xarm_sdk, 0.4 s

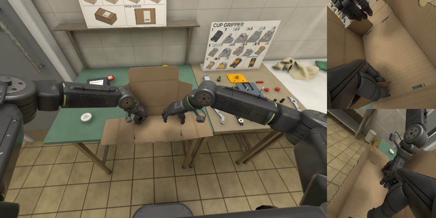R 457 -76 944, 1 0 -100, 26 97 0, 60, tips 12 3 105, 17 76 106, 3 76 106, -10 77 102, -23 77 91. L 515 90 866, -4 34 -94, -33 88 33, 0, tips 13 -30 104, 17 -41 105, 4 -42 104, -10 -41 102, -22 -39 92. Base. Camera 123 -7 1437, 64 -5 -77, -7 -100 0
right.set_servo_cartesian([457.0, -76.3, 944.0, 179.8, 0.7, 165.2])
right.set_gripper_position(635)
right.move_thumb(12.3, 3.1, 104.9)
right.move_index(17.4, 75.7, 105.7)
right.move_middle(3.4, 76.2, 105.6)
right.move_ring(-10.2, 77.0, 102.1)
right.move_little(-22.6, 77.2, 90.9)
left.set_servo_cartesian([514.6, 90.1, 865.6, 160.7, 4.4, -160.9])
left.set_gripper_position(0)
left.move_thumb(13.2, -29.9, 104.1)
left.move_index(17.5, -41.2, 105.1)
left.move_middle(3.9, -42.2, 104.0)
left.move_ring(-9.9, -41.2, 101.8)
left.move_little(-22.1, -39.4, 91.7)
base.move(0.0, 0.0, 0.0)

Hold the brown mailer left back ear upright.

right.set_servo_cartesian([378.4, -161.0, 961.9, 179.7, 0.1, 163.9])
right.set_gripper_position(645)
right.move_thumb(12.5, 2.2, 104.8)
right.move_index(17.3, 75.9, 105.9)
right.move_middle(3.3, 76.6, 105.6)
right.move_ring(-10.2, 77.2, 102.1)
right.move_little(-23.2, 78.7, 90.0)
left.set_servo_cartesian([515.1, 94.4, 853.4, 158.7, 2.9, -160.3])
left.move_thumb(14.3, -46.6, 98.6)
left.move_index(16.8, -33.7, 101.7)
left.move_middle(3.9, -41.2, 103.7)
left.move_ring(-9.8, -40.7, 101.6)
left.move_little(-23.2, -39.5, 91.8)
base.move(0.0, 0.1, 0.0)
